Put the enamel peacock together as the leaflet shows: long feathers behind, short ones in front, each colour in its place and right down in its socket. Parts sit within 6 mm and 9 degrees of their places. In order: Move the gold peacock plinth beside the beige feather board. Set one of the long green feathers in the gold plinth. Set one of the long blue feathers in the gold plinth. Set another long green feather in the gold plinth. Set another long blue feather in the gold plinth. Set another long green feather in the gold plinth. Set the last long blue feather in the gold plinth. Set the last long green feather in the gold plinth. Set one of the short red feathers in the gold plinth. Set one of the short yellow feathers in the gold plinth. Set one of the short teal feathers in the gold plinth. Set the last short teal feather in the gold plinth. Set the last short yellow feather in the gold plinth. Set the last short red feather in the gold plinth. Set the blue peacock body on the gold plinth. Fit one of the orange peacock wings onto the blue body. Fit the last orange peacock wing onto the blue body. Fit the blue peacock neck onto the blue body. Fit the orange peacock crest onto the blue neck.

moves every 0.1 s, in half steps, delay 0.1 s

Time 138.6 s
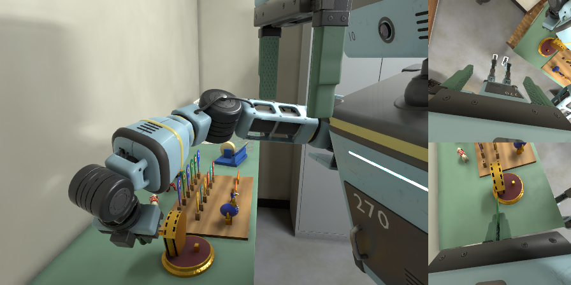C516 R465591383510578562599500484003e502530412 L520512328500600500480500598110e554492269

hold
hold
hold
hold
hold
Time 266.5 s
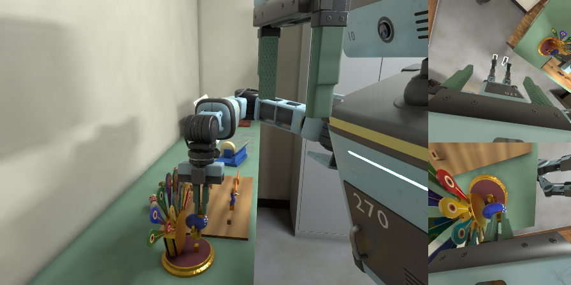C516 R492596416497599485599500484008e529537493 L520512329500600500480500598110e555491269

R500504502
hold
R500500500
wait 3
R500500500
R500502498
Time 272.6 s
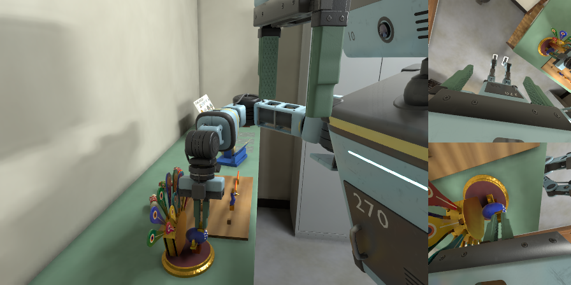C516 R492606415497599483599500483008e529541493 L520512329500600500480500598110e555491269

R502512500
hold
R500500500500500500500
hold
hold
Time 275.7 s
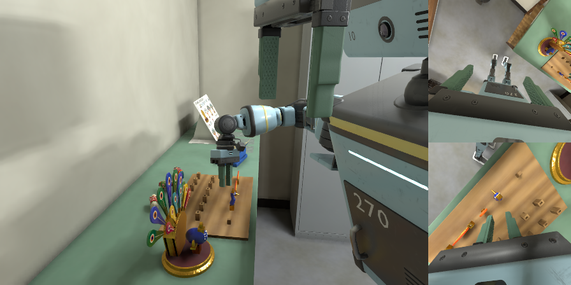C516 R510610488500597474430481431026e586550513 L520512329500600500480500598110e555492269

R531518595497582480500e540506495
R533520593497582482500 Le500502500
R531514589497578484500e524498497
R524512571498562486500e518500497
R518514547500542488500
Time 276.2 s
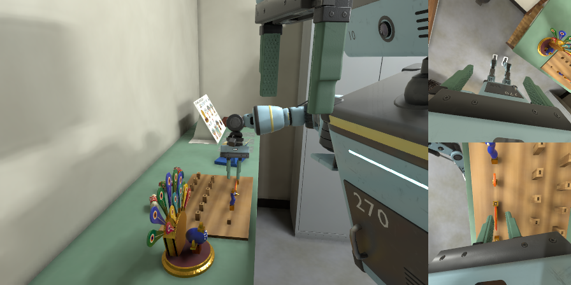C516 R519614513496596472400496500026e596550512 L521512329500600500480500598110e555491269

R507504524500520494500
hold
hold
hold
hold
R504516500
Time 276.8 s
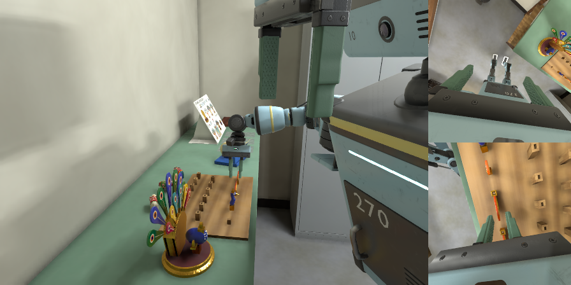C516 R520615518496596473401499514026e597550512 L520512329500600500480500598110e555491269

R506532500500498500500
R506538500
R502534500
R502518502
R500504500
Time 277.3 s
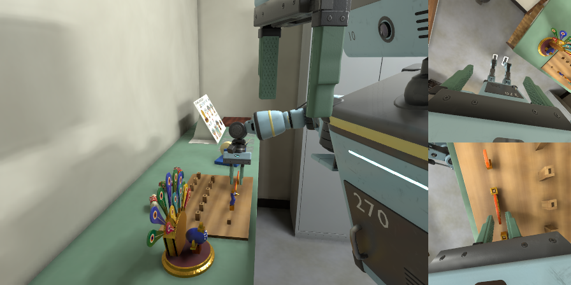C516 R521623518496596473401500513026e596550512 L520512329500600500480500598110e555491269

hold
R500500500500498500474
hold
hold
hold
hold
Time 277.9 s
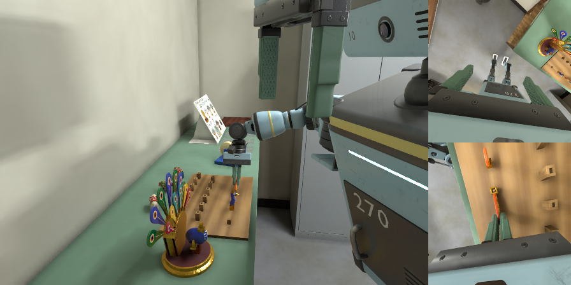C516 R521623518496596472401499512004e596550512 L520512329500600500480500598110e555491269

hold
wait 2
R500478500
R500456494
R489444472e512500498
R474444449500502500500
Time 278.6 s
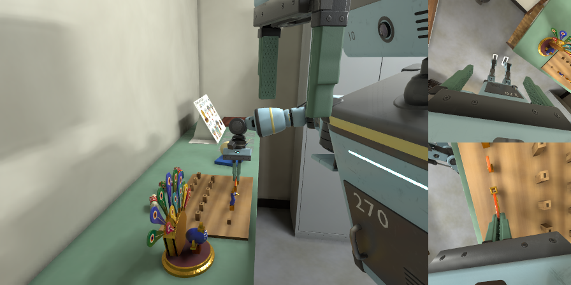C516 R521617517496596473401499512004e597550512 L520512329500600500480500598110e555491269

R462458427
R457478409
R457486403498502500500
R457486403e464502505
R459484403e456504503
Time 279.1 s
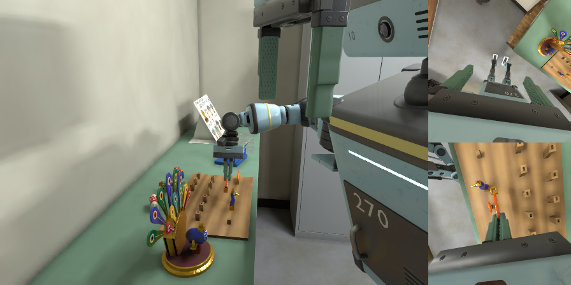C516 R511609494496596473401499514004e592548513 L520512329500600500480500598110e555491269

R461482403
R465486403500502500500
R461478401
R467480401498502500500
R467480401
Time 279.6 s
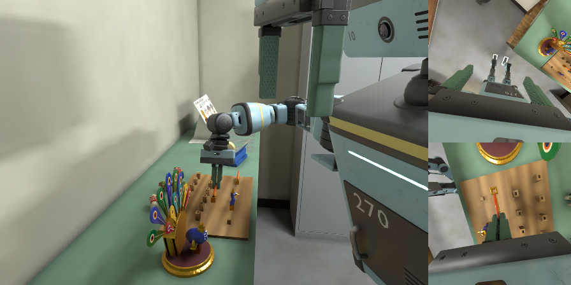C516 R501604467495596473401499515004e577547513 L521512329500600500480500598110e555491269

R469478401
R471480403500502500500
R473488413
R480500429
R489518458
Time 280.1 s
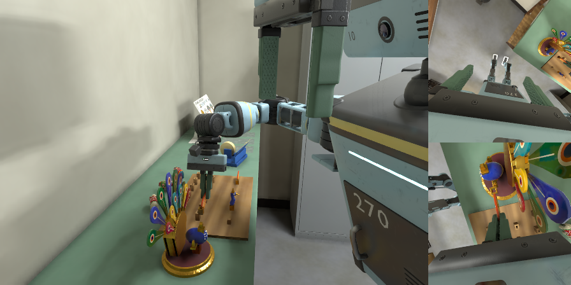C516 R493600441494596473401499517004e556545509 L520512329500600500480500598110e555491269

R496528486
R498520498
hold
R500502500
hold
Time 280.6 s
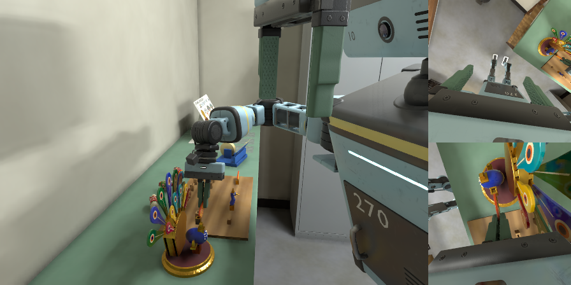C516 R492604438494596473401499517004e551545507 L520512329500600500480500598110e555491269

hold
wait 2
R500504500
R500508500500500502500
R502508500
R502508500
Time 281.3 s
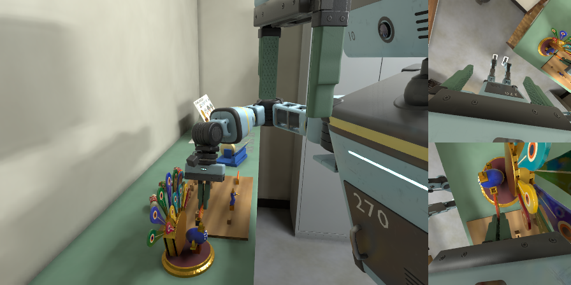C516 R492605438493596473401498516004e551546507 L520512329500600500480500598110e555491269

R500510498
R500510498
R500508500
R500508500
R500510500
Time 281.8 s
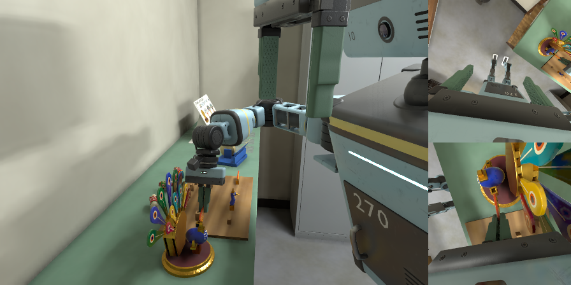C516 R492607437493596473401498516004e551546507 L520512329500600500480500598110e555492269

R500510500
R500510500
R500510500
R500510500
R500510502
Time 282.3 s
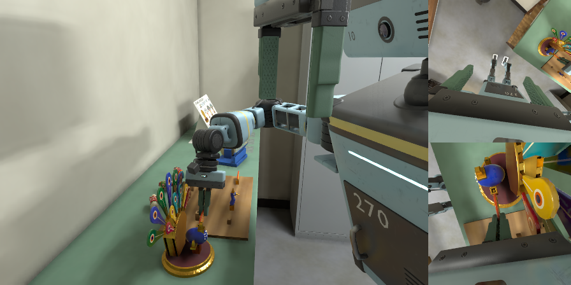C516 R492610437493596473401498516004e551546507 L520512329500600500480500598110e555491269

R500500500
hold
hold
hold
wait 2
R500500502500500500518
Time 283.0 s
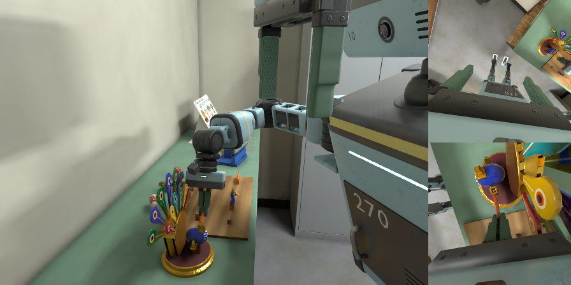C516 R492610437493596472401498516004e551547507 L520512329500600500480500598110e555492269

hold
hold
hold
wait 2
R500478500
R502456508500500500504
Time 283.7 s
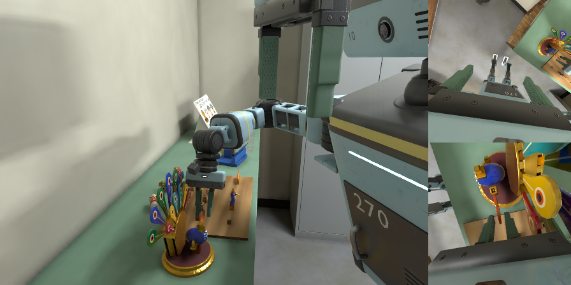C516 R492610438493596472401498516022e551547507 L520512329500600500480500598110e555491269

R511454538
R524468571
R531490593500498500500
R533508601
R533516603
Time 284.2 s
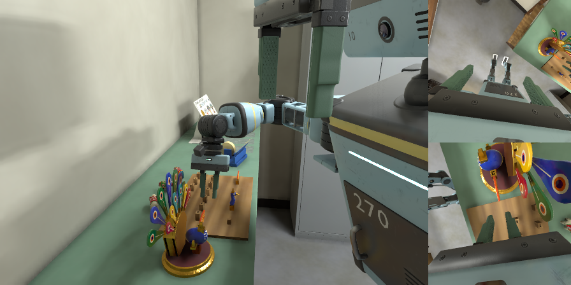C516 R496602451493596473401498516026e564545511 L520512329500600500480500598110e555491269

R533516605e572506508
R533516605
R533516603500498498500
R533518605
R533516605
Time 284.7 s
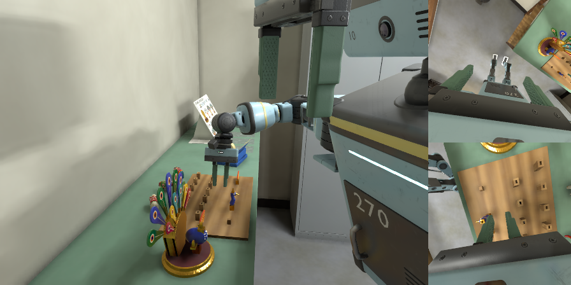C516 R505606480494596472401498515026e584546513 L521512329500600500480500598110e555491269

R533514603e538504497
R533516603e528508497
R531516603e520504497
R533516605502500500500e510500500
R533516605e502502500
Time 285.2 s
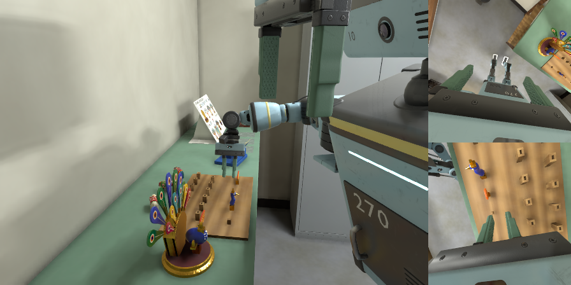C516 R514610509495596472401499515026e593546512 L521512329500600500480500598110e555491269

R531514601502498500500e496502500
R533518601e484504503
R529514595e478504503
R522512573
R516508552
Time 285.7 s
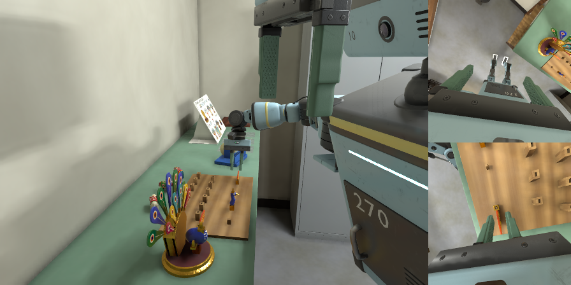C516 R523615537496596472401499514026e591547513 L520512329500600500480500598110e555491269

R507502524
hold
R500500500
hold
hold
R500516500
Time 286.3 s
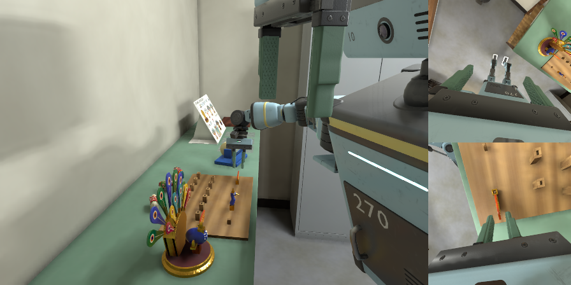C516 R525616544496596473401499514026e589547513 L520512329500600500480500598110e555492269

R502534498
R502538498
R500532500
R500518500
R500506500
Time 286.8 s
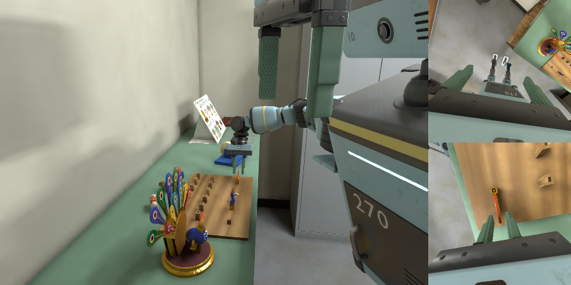C516 R526623544496596473401500514026e587548513 L520512329500600500480500598110e555492269

hold
R500500500500500498474
hold
hold
hold
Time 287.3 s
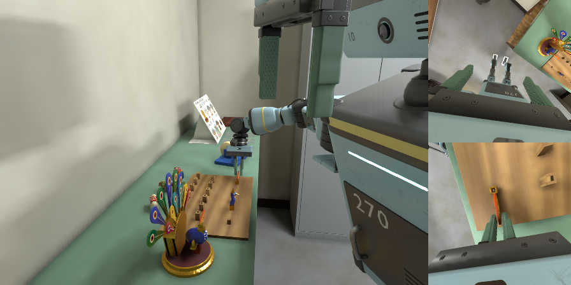C516 R526624544497596473401500514006e586548513 L520512329500600500480500598110e555492269

hold
hold
R500476500
R500452496500498500500
R495432474500490500500
R488426448500480500500e528492497
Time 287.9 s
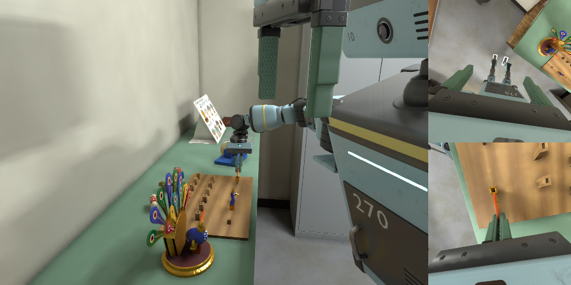C516 R526619544497596473401500513004e588547513 L520512329500600500480500598110e555492269

R484432426500470500500e524496497
R481446411498462500500e508494500
R479452405498458498500e498494500
R479452405498460498500e494498500
R479450403498460500500
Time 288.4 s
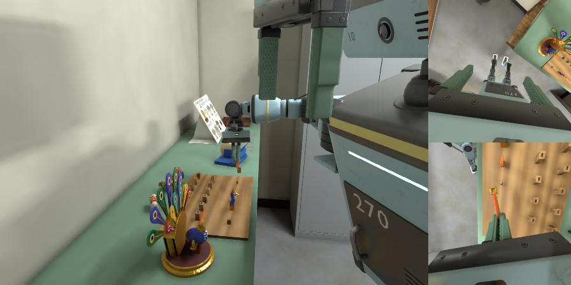C516 R521602523504596474401500484004e593545513 L520512329500600500480500598110e555492269

R479452403498460500500
R479452405498460500500
R477452405500460500500
R477452405500460498500
R479454405498458498500
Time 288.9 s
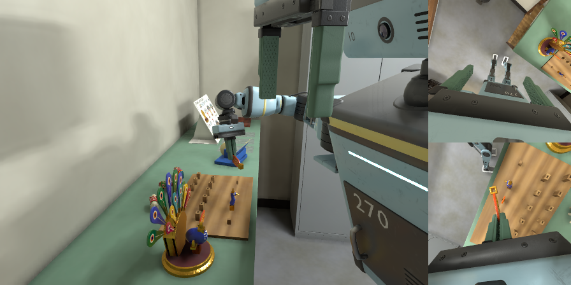C516 R516588497513596477414500448004e586544513 L520512329500600500480500598110e555492269

R479458405498456500500
R477462403500454500500
R475468401500452498500
R473472401498448500500
R473478399498442500500
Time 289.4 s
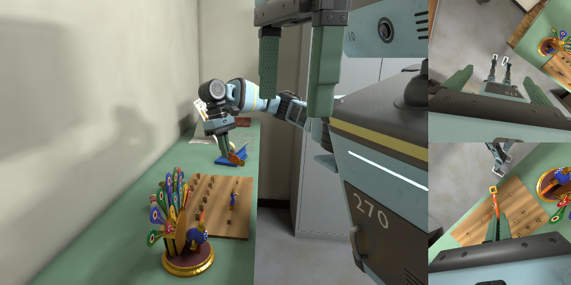C516 R510577470523596486444501417004e565543511 L521512329500600500480500598110e555492269

R473486399500440500500e397488461
R471496401500438500500
R469502399500434500500
R469514399500430500500e400490431
R467518401498428500500e412472427
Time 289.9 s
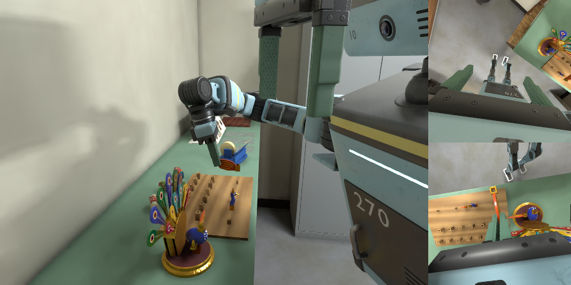C516 R502574442527596501500501400004e536541499 L520512329500600500480500598110e555491269

R467526403498426500500e424460424
R465534405498424502500e431456418
R465544409500424502500e435474412
R463550413500422502500e441496412
R463558417498422500500e447516412
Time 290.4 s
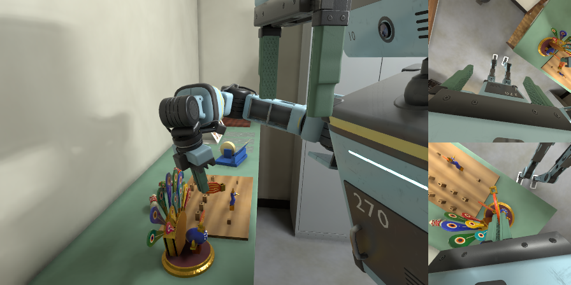C516 R493582416520596519566501425004e514532476 L521512329500600500480500598110e555491269

R465564421498424500500e457522419
R472566435500434502500
R478560453498452502500
R487552476498474500500
R496542492
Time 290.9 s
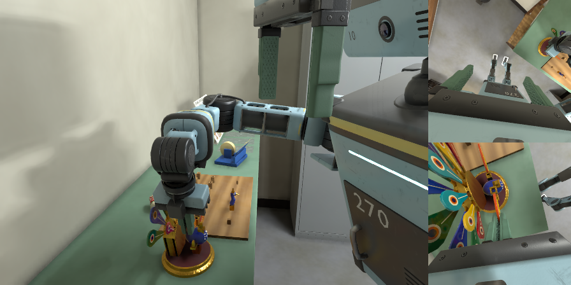C516 R485598396506596527598500479004e504538456 L520512329500600500480500598110e555491269

R500526498
R500510500500500500500
hold
hold
hold
hold
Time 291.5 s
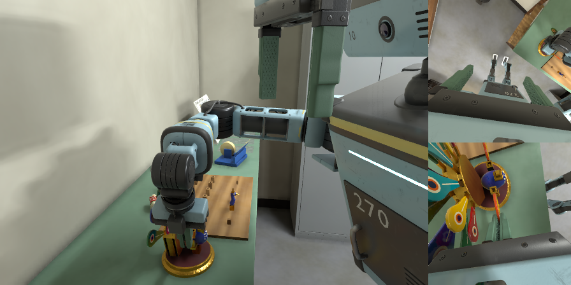C516 R484604395504596527599500484004e503541455 L520512329500600500480500598110e555491269

R500502498
R500504496500498500500
R502506496
R502508496500498500500
R500508498
R500508500
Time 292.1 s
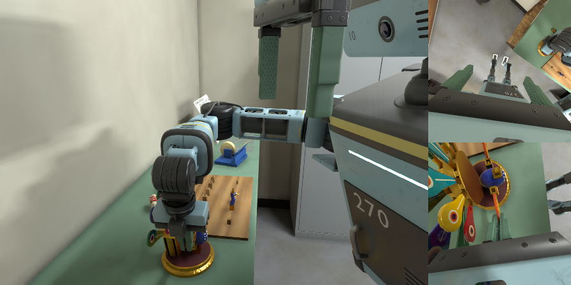C516 R484606394504596527599500485004e503542454 L520512329500600500480500598110e555491269

R500510500
R500510500
R500510500
R500510500
R500510500
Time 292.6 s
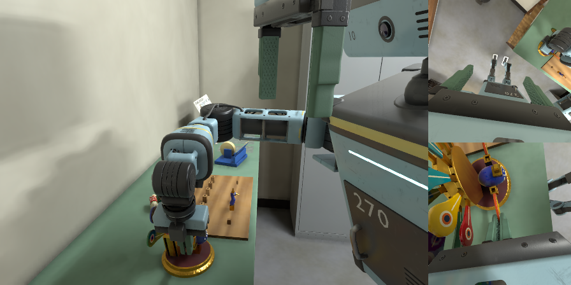C516 R484609394504596527599500485004e503543454 L520512329500600500480500598110e555491269

R500510500
R500510500
R500508500
R500508500
R500510500
